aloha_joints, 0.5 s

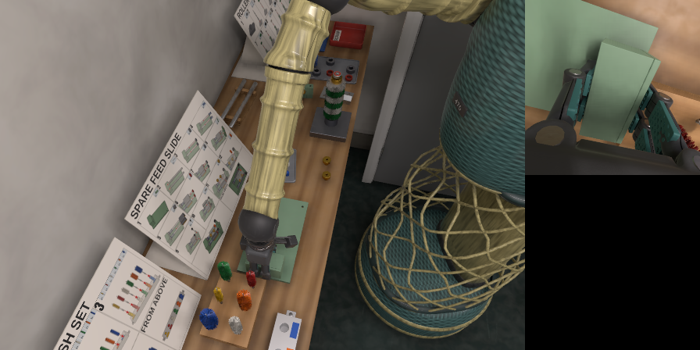R joints 115 -16 32 87 -41 -37 84, 695 199 34, 0 -1 -100, 36 93 -1, 46. Torso joints 707. Base. Camera 694 617 1021, -2 -58 -82, -99 11 -5
[2.005, -0.278, 0.561, 1.511, -0.710, -0.647, 1.465, 0.41, 0.707, 0.000, 0.000, 0.000]

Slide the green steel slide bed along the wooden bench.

[2.005, -0.278, 0.562, 1.510, -0.710, -0.650, 1.464, 0.54, 0.707, 0.000, 0.000, 0.000]
